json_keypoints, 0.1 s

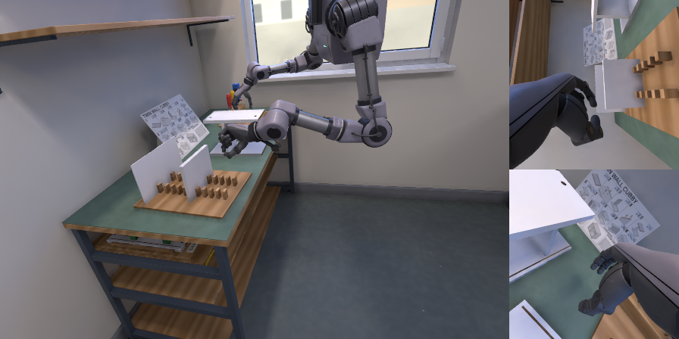R 427 -484 975, -8 -4 -100, 100 4 -8, 65, tips 15 7 125, 24 87 125, 5 87 126, -14 87 122, -36 87 110. L 479 245 1026, 80 20 -57, -38 90 -21, 6, tips 16 -31 108, 22 -62 110, 5 -43 74, -11 -40 66, -27 -38 59. Base. Camera 336 1125 1417, 4 -88 -47, -99 1 -11
{"right": {"points": [436.1, -479.3, 1094.6, 384.8, -485.4, 978.3, 469.2, -481.9, 971.8], "thumb": [15.4, 7.1, 124.6], "index": [24.1, 86.6, 125.5], "middle": [5.0, 86.9, 125.8], "ring": [-14.4, 87.2, 121.8], "little": [-36.4, 86.8, 109.5]}, "left": {"points": [383.9, 221.1, 1094.1, 474.3, 257.1, 1022.7, 484.4, 233.3, 1028.3], "thumb": [16.0, -31.3, 108.4], "index": [22.2, -62.0, 109.8], "middle": [5.0, -43.5, 74.1], "ring": [-11.3, -40.2, 66.0], "little": [-27.1, -37.8, 59.3]}, "base": [0.0, 0.0, 0.000]}

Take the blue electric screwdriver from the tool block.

{"right": {"points": [467.5, -511.5, 1109.5, 418.3, -518.8, 992.4, 502.9, -518.1, 987.5], "thumb": [15.4, 7.2, 124.9], "index": [24.0, 87.0, 125.6], "ring": [-14.8, 87.0, 121.8], "little": [-36.1, 86.9, 109.8]}, "left": {"points": [384.0, 221.2, 1094.2, 474.4, 257.3, 1022.7, 484.6, 233.2, 1028.4], "thumb": [16.1, -30.8, 108.4], "index": [22.3, -62.1, 110.2], "middle": [5.0, -43.5, 74.2], "ring": [-11.4, -40.1, 65.7], "little": [-27.1, -37.7, 59.4]}, "base": [0.1, -0.2, 0.000]}
